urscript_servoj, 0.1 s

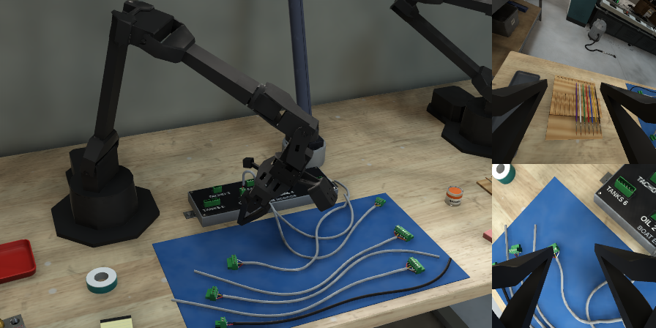R joints 53 15 104 -6 89 6, 263 -239 78, -18 -43 -89, -76 63 -15, 51. L joints -45 -56 153 55 61 123, 282 487 193, 81 -20 -55, -3 -95 31, 66. Camera 1178 -603 785, -80 31 -52, 36 93 1
servoj([0.9236, 0.2587, 1.8072, -0.1134, 1.5449, 0.1072]) # right
rq_move(57) # right
servoj([-0.7941, -0.9831, 2.6762, 0.9685, 1.0591, 2.1495]) # left
rq_move(0) # left

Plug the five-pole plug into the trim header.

servoj([0.8955, 0.3298, 1.7658, -0.1631, 1.5695, -0.0247]) # right
